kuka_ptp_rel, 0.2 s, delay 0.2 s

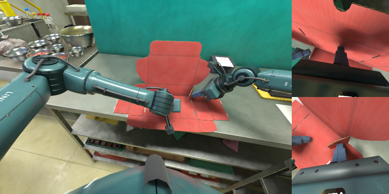R joints 99 56 -114 100 -78 36 -17, 542 -196 44, 38 49 -78, 79 -61 1, 0. L joints 88 10 -105 104 42 -70 105, 479 -66 18, 61 -20 -76, 10 98 -18, 0. Torso joints 316. Base. Head 4 44. Camera 110 6 429, 72 5 -69, 6 -100 0

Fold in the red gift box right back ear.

R: PTP_REL {A1 -1.14, A2 -2.72, A3 0.64, A4 -2.94, A5 0.65, A6 -0.24, A7 -0.35}
R: GRIP(0.5)
L: GRIP(0.5)
